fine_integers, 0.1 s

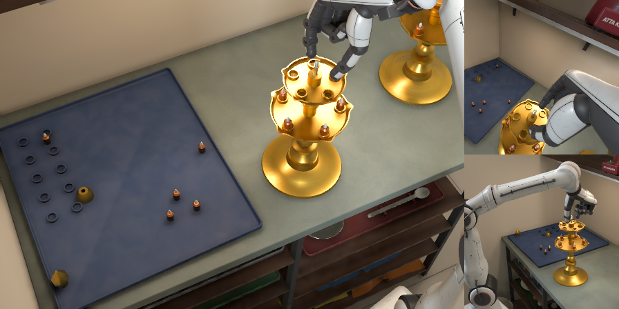R 499 -103 336, 2 29 -96, 100 3 3, 26, tips 21 32 177, 21 97 178, 9 62 100, -14 55 91, -31 56 82. Base. Camera -40 506 1182, 46 -34 -82, -60 -80 -1
49939,-10292,33643,-20399,-21071,-3364,2611,2120,3240,17744,2104,9747,17789,927,6214,10037,-1407,5525,9109,-3092,5645,8169,0,0,0

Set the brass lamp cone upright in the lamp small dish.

49950,-11655,36401,-20379,-21063,-3333,2324,2133,3511,17720,2198,9738,17814,927,6214,10337,-1406,5617,9239,-2992,5645,8369,-5,12,5
